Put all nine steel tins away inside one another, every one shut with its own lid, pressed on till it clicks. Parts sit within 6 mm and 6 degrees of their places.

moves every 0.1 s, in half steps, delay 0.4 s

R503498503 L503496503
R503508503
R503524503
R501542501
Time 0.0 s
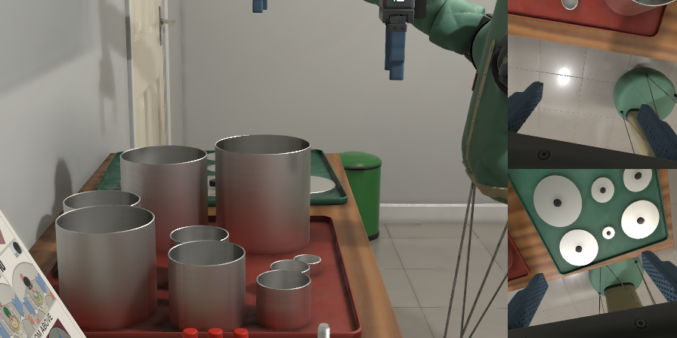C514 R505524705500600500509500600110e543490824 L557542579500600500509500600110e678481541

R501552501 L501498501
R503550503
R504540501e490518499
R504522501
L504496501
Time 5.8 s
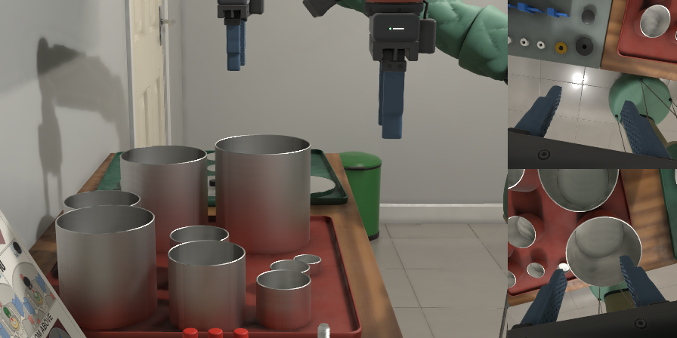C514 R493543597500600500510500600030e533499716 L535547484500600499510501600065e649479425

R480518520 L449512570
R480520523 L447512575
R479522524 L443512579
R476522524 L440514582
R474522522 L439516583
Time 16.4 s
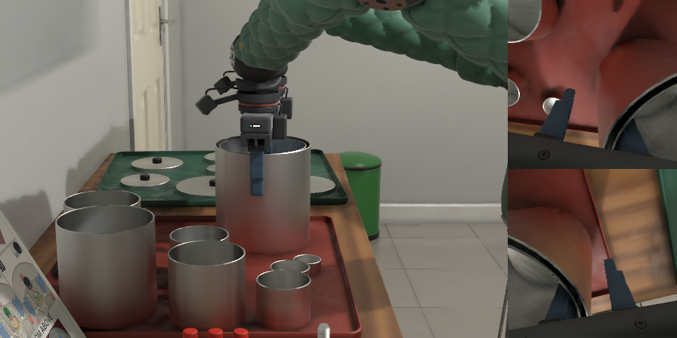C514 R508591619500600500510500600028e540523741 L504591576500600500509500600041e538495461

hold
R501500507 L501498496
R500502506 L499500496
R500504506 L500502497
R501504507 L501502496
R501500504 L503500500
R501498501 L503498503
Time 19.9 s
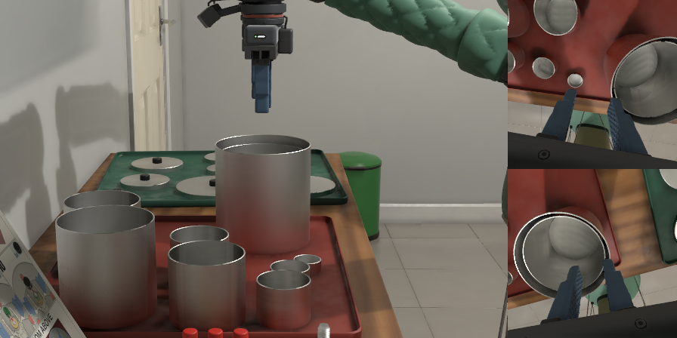C514 R504557613500600500511500599026e540506733 L505555570500600500509500600038e559472458

Le515454541
Le515454541
R501498501500500500540 L503496500e515456541
R486500474500502500540 L509492469e525478506
R465504436500504500540 L519488428
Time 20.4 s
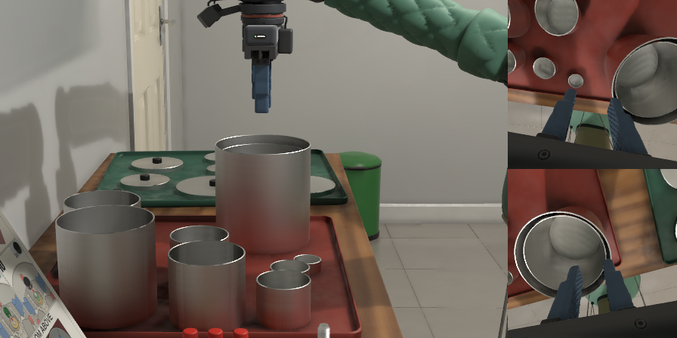C514 R504557612500600500511500599026e540506733 L505555569500600500509500600038e566459466

R451510408500504500540 L523488395
R448514402501504501522e447508404 L525492386
R450518406501504501500e453508404 L525494391
R448520411499504501500e454512399 L526492396
R448520413499506501500 L526492398
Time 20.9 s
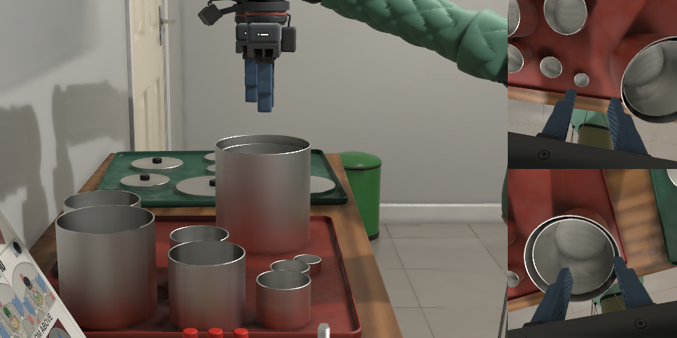C514 R499557604500600500512500599066e533506722 L508553560500600500509500600038e579456459

R450518415499506501500 L526492398
R448520411499504501500 L526494396
R448520408499504501500 L526494393
R450520409499504501500 L525494394
R450518412499506501500e478520387 L526492396
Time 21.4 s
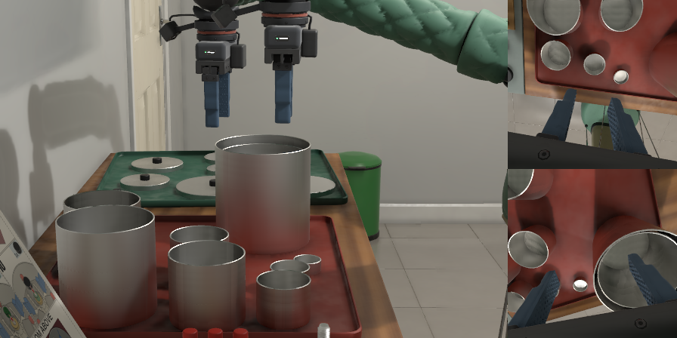C514 R483564576500600500517500599081e522507697 L514552528500600501509499600038e597472435

R451518419 L523490401
R457516425500504503500 L522492408e537614449
R464514438 L520494424
R472510455499502501500 L516494445
R483504474499502501500 L510494465
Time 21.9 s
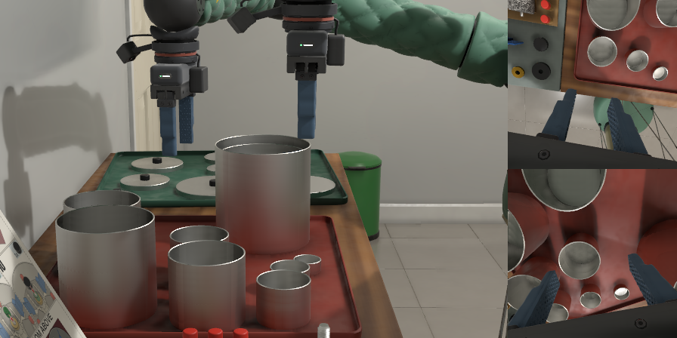C514 R469570552500600500521500598081e516512670 L520551499500600501509499600038e615499416

R489502483 L509494475
R490502482500502500500 L510494476
R490504479 L510496473e485582487
R492504477 L511498472499500499500e463622488
R487504479 L509498477e501528496
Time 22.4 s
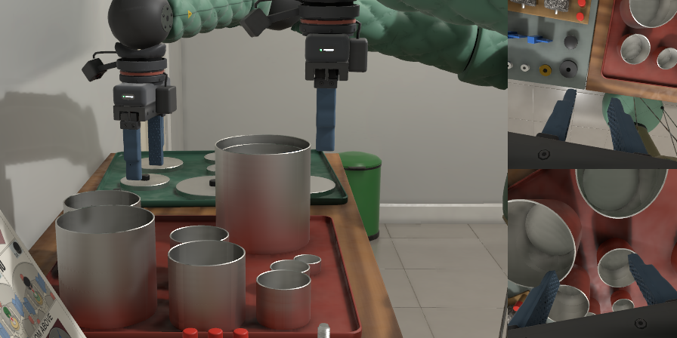C514 R462573540500600500523500597081e515515656 L523551486500600501509499600038e620521408

R489504480499502501500 L506498477e547434502
R489502477 L514488463
R483506469 L517492452
R476514456500502500500 L515494438
R476516456 L515498432501500501500
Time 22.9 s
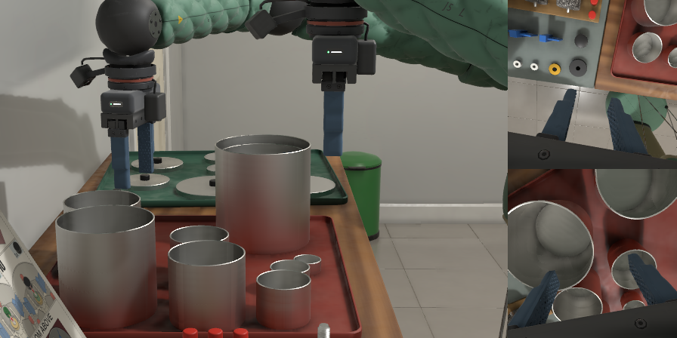C514 R458575534501600500524500597081e515517648 L524551478501600500509500600038e622530407

R480520463501502501500 L517496424e569444516
R486516474 L520492421e564446519
R494506489 L517490438
L513492459
L507496482
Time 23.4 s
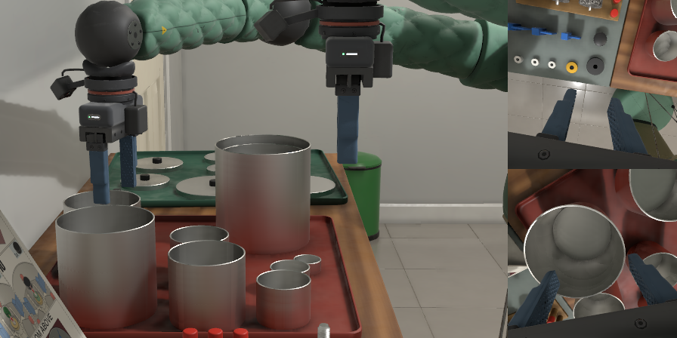C514 R452579523500600500526500597081e516522634 L528551461500600501509499600038e642513410

hold
hold
hold
hold
hold
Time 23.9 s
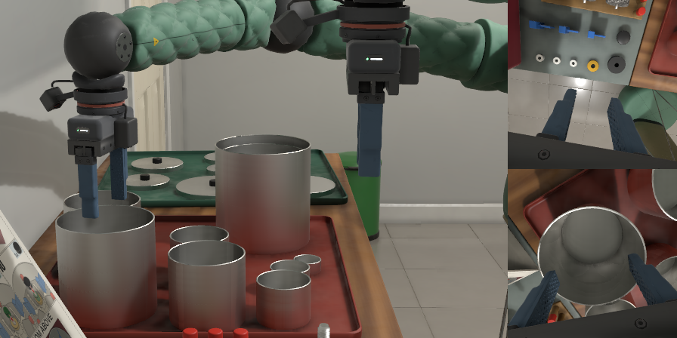C514 R451580522500600500526500597081e517523631 L530550451500600501509499600038e650508412

R503494506 L501496504
L501496504
hold
hold
R501512501
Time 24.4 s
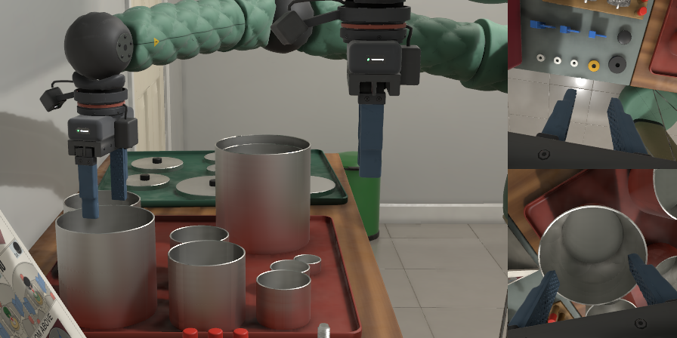C514 R451580522500600500526500597081e517523631 L530550451500600500509500600038e650508412

R500528503500502500500
R500544503
R501548501
R504546501
R503534503499500501507
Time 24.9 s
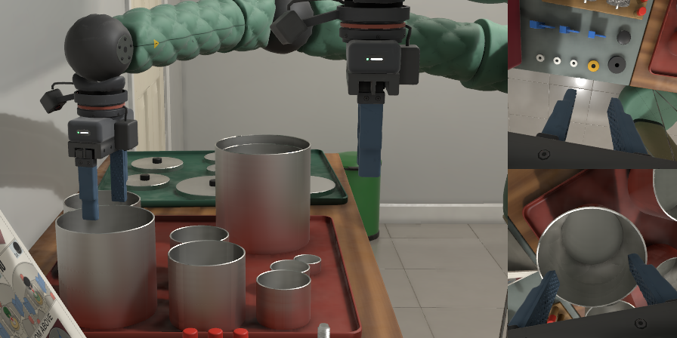C514 R451583522500600500527500596081e516525632 L530550451500600500509500600038e650508412

R503522503
R503512503500500500529
hold
hold
hold
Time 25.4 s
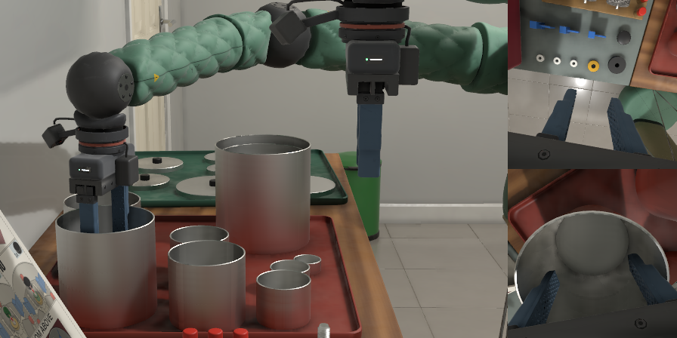C514 R451594522499600500527500596088e515530632 L530550452500600500509500600038e650508412

hold
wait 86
R503480503
R503456503
R504430507
R508416511
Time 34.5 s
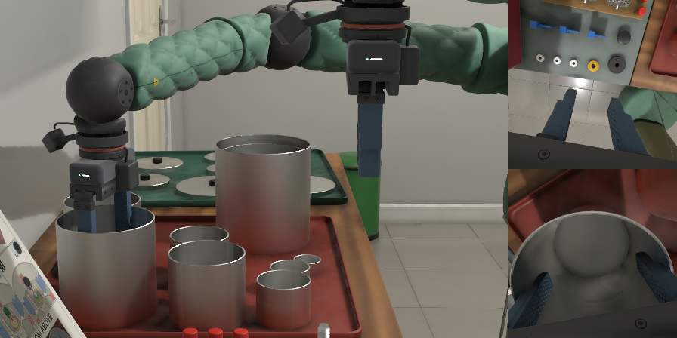C514 R451595522500600501527499596098e515531632 L530550451500600500509500600038e650508412

R513404516
R518398524e508454506
R525400534e508450520
R532406544e505454531
R539416554e504460547
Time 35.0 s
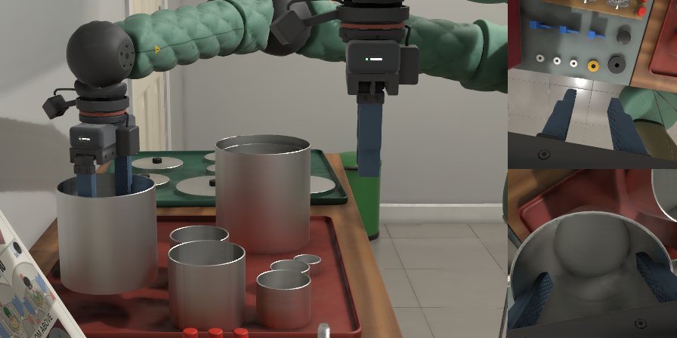C514 R453575524499600500527500596098e516522634 L530550452500600500509500600038e650508412

R546426564e504464561
R552440572e504470572
R556452580e505476579
R562464585e507480586
R562478585e508488585
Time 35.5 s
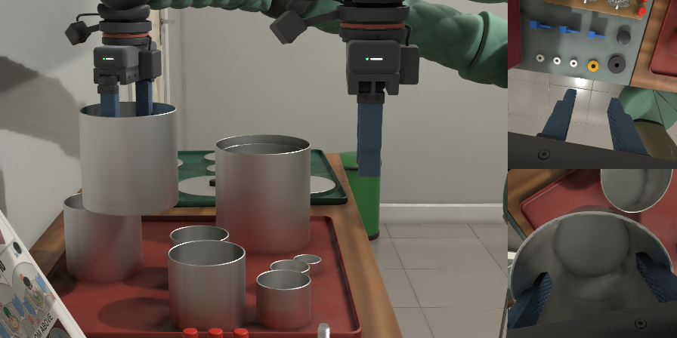C514 R461555536499600500527500596098e518507650 L530550452500600500509500600038e650508412

R562486585e509494586
R563492587e511498585
R565494588e514500588
R563496587e518502586
R562498588e521504584
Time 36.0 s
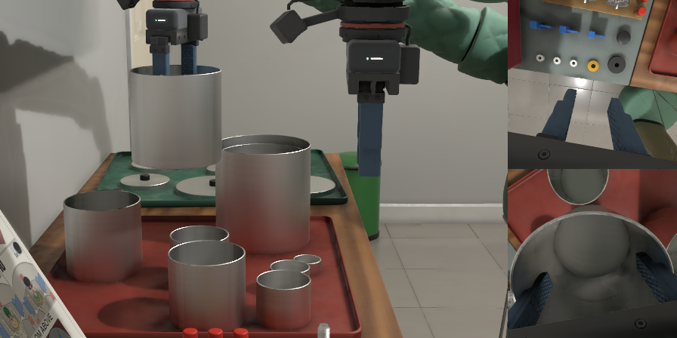C514 R478547560499600500527500596098e521500676 L530550452500600500509500600038e650508412

R563500589e524506586
R562500585e525506579
R558498578e525506571
R550500568e522508560
R541498555e518508547
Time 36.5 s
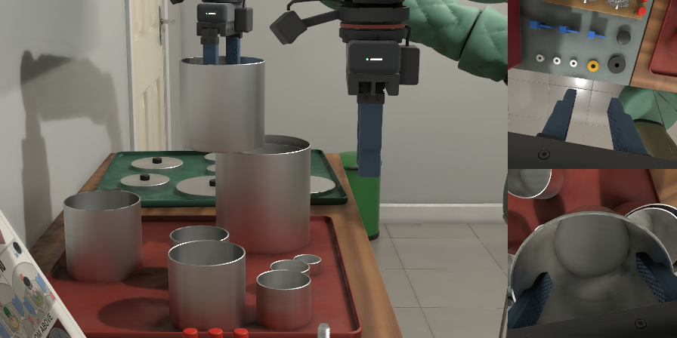C514 R493547580499600500527500596098e527499703 L530550452500600500509500600038e650508412

R529500541e513508533
R521500530e508506523
R513498516
R506496506
hold
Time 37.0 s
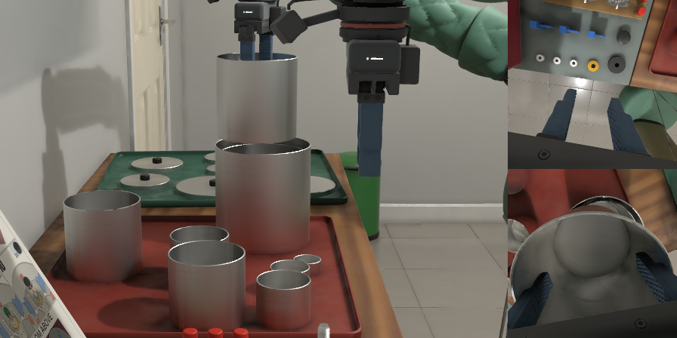C514 R504548597499600500527500596098e534500719 L530550452500600500509500600038e650508412

hold
hold
hold
hold
hold
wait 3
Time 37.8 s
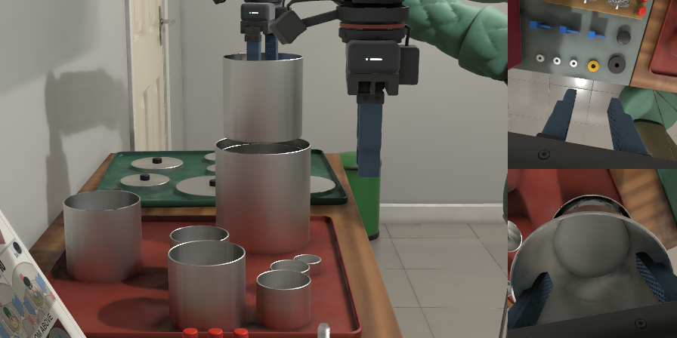C514 R506548598500600500527500596098e535500721 L530550452500600500509500600038e650508412

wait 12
R503506503
R501518504
R501532504
R503544503
R503560503
R501572501e484536496
R501576501e484536496
R504578501e483542497
R503574503e483542494
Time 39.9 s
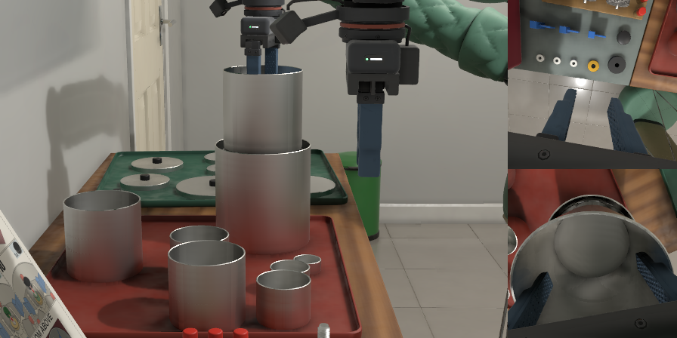C514 R506557599500600500527500596098e533506722 L530550452500600500509500600038e650508412

R503576503e483544494 L503496503
R501566501e484540493
R503558500e486536491
R503540500e489530494
R504528501e492522494
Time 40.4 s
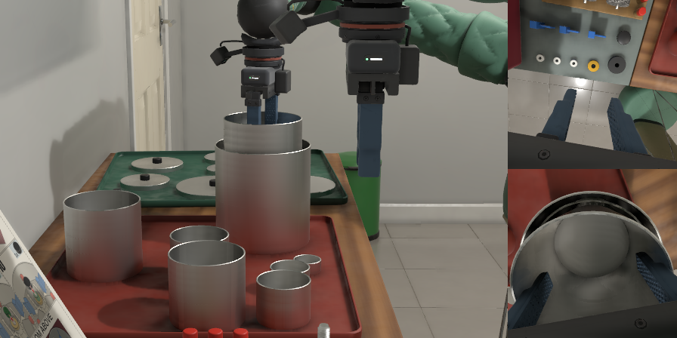C514 R506578599500600500527500596098e530515722 L530550452500600500509500600038e650508412

R503512503e494512494
Re494508491
hold
R501496501
hold
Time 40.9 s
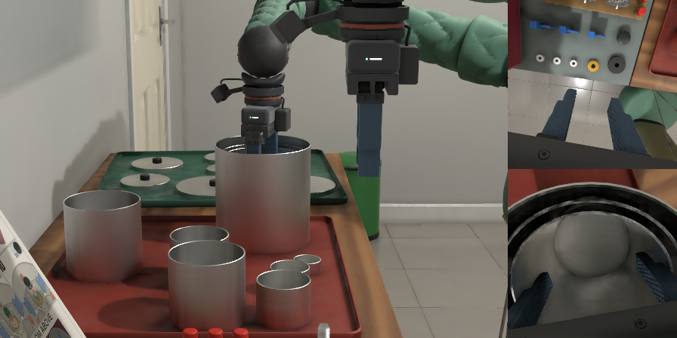C514 R506592599500600500527500596098e529521722 L530550452500600500509500600038e650508412

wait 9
R501498501
R501502501
R501502501
R501502501
hold
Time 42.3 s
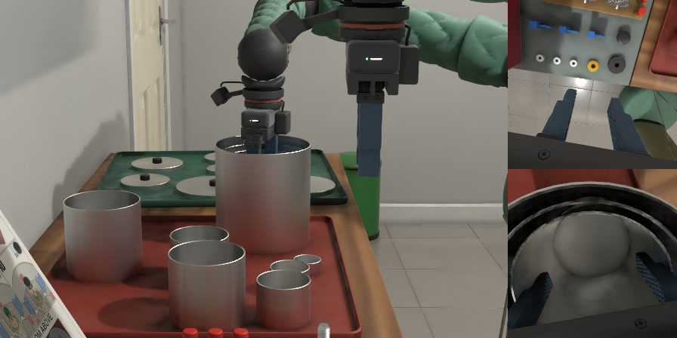C514 R505592599500600500527500596098e528522722 L530550452500600500509500600038e650508412

hold
R503496500500500500490
R503496500500500500490
R501496501500500500490
hold
hold
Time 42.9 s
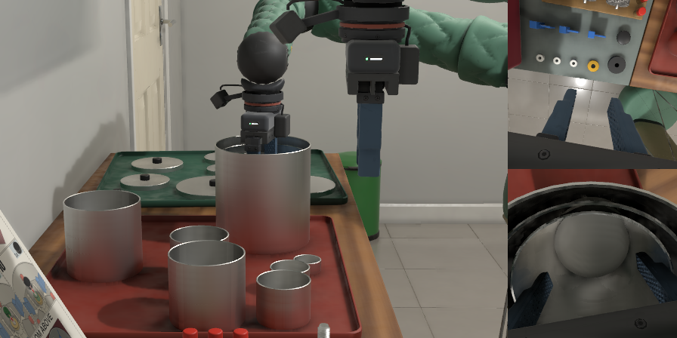C514 R505593599500600500527500596098e528522722 L530550452500600500509500600038e650508412

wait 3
R503500500
hold
R501498501
hold
hold
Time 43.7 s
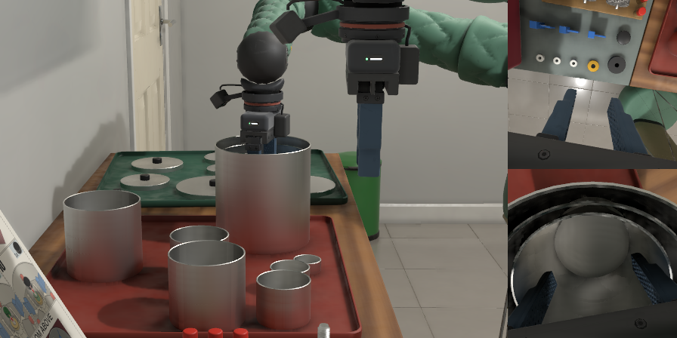C514 R505593599500600500527500596088e528522722 L530550452500600500509500600038e650508412

R501472501
R501444501e504472496
R503416500e509458497
R504396501e511452497
R503386506e514448497
R503390511e516454502
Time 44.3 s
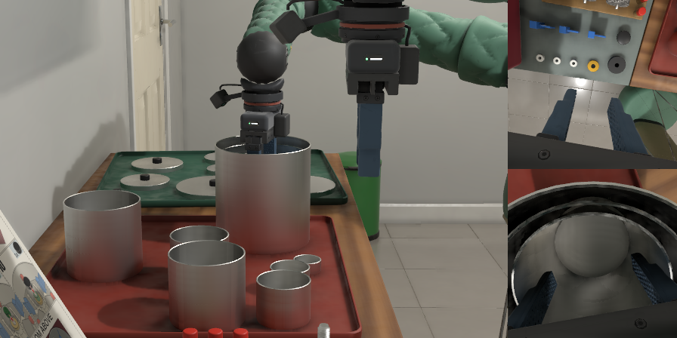C514 R505589599500600500527500596088e529519722 L530550452500600500509500600038e650508412

R504414530e520470517
R507444552500500500460e527486538
R512484578499500499460e534508560
R514514596500500500460e541526578
R515534603500500500466e545536582
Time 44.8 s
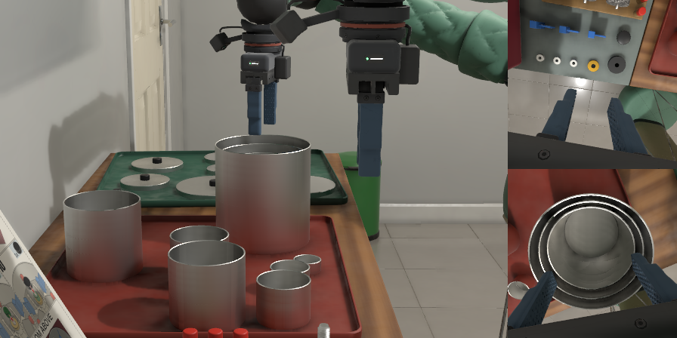C514 R506563600500600500527500596088e534507724 L530550452500600500509500600038e650508412

R515540606e549540581
R516542605e553542580
R515542603e558542578
R515542603e562540574
R515542606e567542574
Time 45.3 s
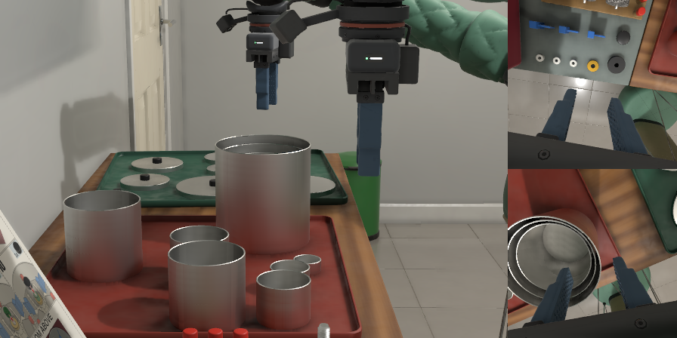C514 R508564622500600500527500596037e547512746 L530550452500600500509500600038e650508412

R515542603e570542571
R515540603e572540564
R515542606e577538561
R515542603e577538556
R515542603e580540553
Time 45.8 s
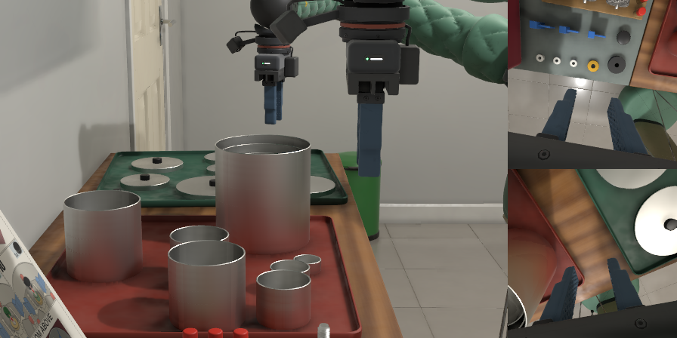C514 R512576650500600500527500596036e566523767 L530550452500600500509500600038e650508412

R514540602e580536547
R514544602e582534543
R514544605
R515544603
R515544601
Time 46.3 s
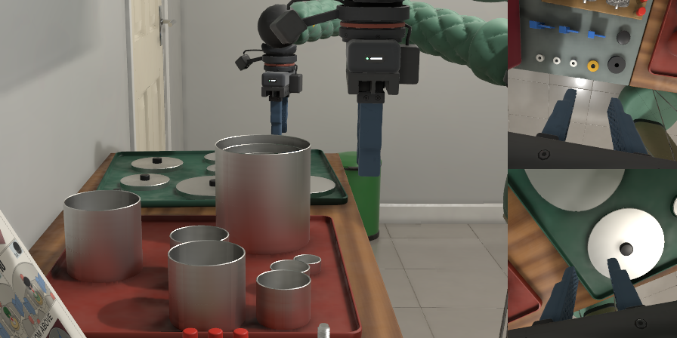C514 R516589680500600500527500596036e589533783 L530550452500600500509500600038e650508412

R515546595
R512542586e562518517
R509538567
R507528541
R504516521
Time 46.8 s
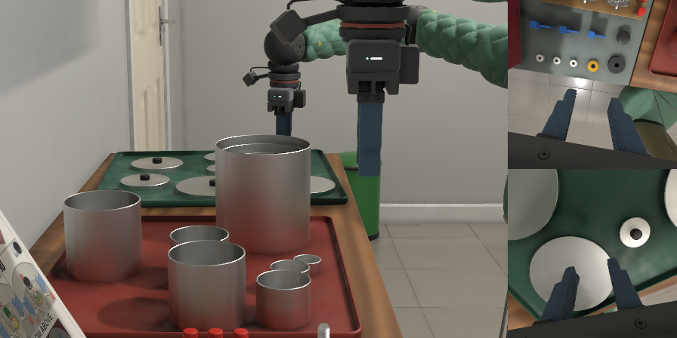C514 R519600704500600500527500596036e612542792 L530550452500600500509500600038e650508412

R501502507
hold
hold
hold
hold
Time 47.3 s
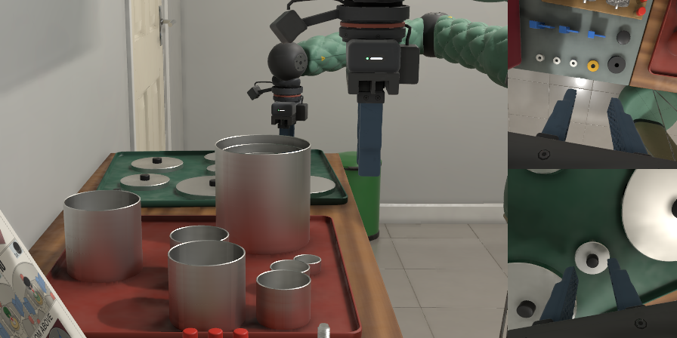C514 R521608717500600500527500596036e620544794 L530550452500600500509500600038e650508412

R501498499
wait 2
R501498501
hold
R501500501
R501510501
R501520501
R501524501
R501522501
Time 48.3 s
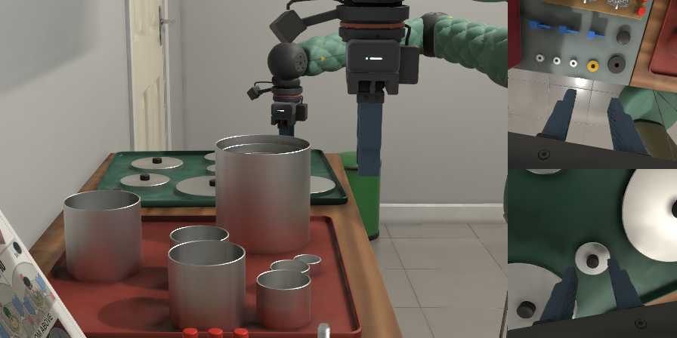C514 R521608716500600500527500596036e620544794 L530550452500600500509500600038e650508412

R501518501
R503514500
R503508500
R503506500
hold
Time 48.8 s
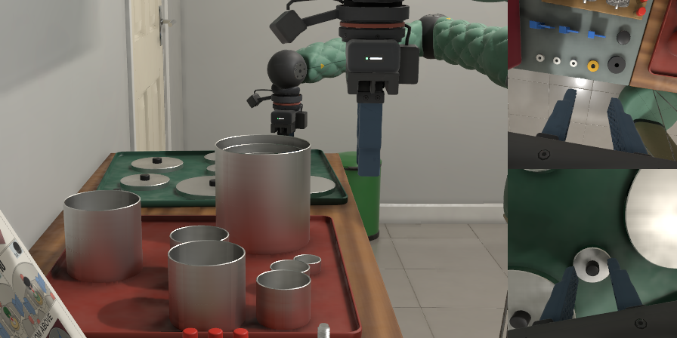C514 R520614716500600500527500596036e619546794 L530550452500600500509500600038e650508412

R501504501
hold
hold
R501500501
R501498501500500500464
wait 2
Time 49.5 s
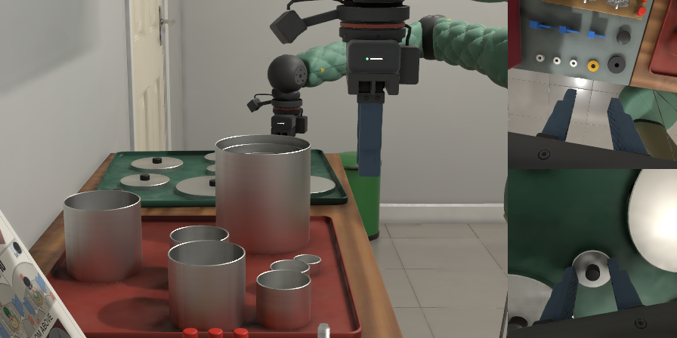C514 R520615716500600500527500596036e619546794 L530550452500600500509500600038e649508412

hold
hold
hold
hold
R503472494
R503446483
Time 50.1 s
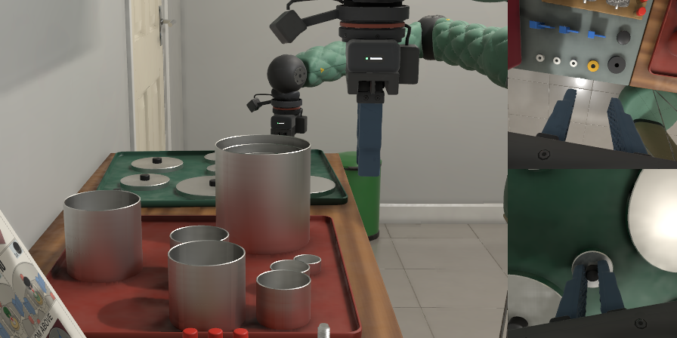C514 R520615716500600500527500596014e619546794 L530550452500600500509500600038e650508412

R503428460
R500424438e452472488
R502426419e438462483
R503434410
R503440404
R503446401
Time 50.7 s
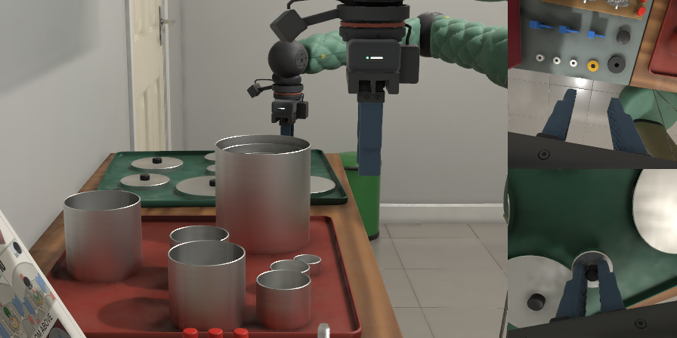C514 R521602708500600500527500596014e614543793 L530550452500600500509500600038e650508412

R503452398
R503454395e407460454
R503456395e407456449
R503460398e411462447
R505462397e408466439
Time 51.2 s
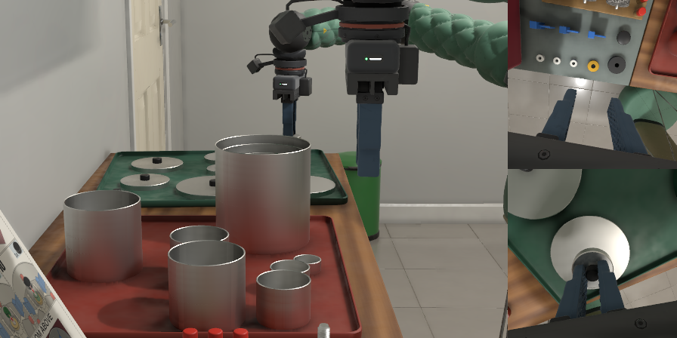C514 R521586680500600501527499596014e594534785 L530550452500600500509500600038e650508412

R503462395e410464434
R503464395e411462427
R503464395e416462426
R505464394e417462419
R503464398e424466418
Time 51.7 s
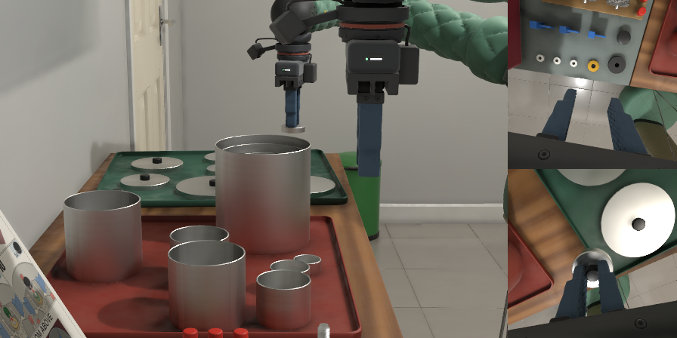C514 R521576655500600501527499596014e571523770 L530550452500600500509500600038e650508412

R503464395e426466410
R503464395e430466406
R503468395e434468405
R503472393e437470399
R503478393e440476396
